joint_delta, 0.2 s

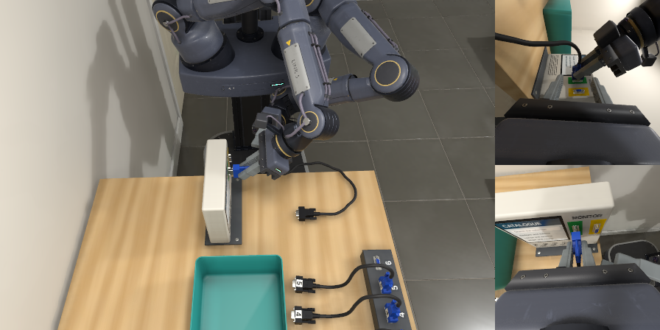R joints -56 85 -56 66 2 79 118, 509 -69 910, -6 -71 -70, -100 9 0, 15. L joints 20 92 25 123 139 94 28, 449 -31 899, 88 -46 11, -12 0 99, 55. Torso joints 536. Camera 1044 -85 1632, -61 3 -79, 10 99 -4

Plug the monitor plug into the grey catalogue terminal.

R500497498509498492498485
